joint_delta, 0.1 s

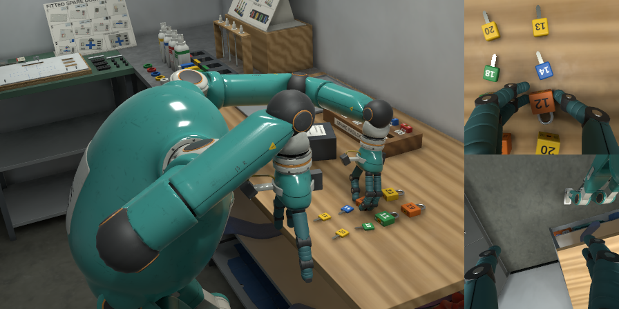R joints 127 146 -68 129 122 -115 -72, 202 -464 254, 0 0 -100, 0 100 0, 126, tips 0 -75 146, 12 74 147, -12 74 147. L joints 102 35 -67 84 -87 92 168, 488 -6 22, -19 -9 -98, -14 99 -6, 37, tips 0 27 146, 12 -27 147, -12 -26 147. Torso joints 388. Base. Camera 25 -1228 818, 10 89 -45, 99 -15 -8

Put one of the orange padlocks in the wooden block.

L498499498500498498499482t500495500i500505500m500504500
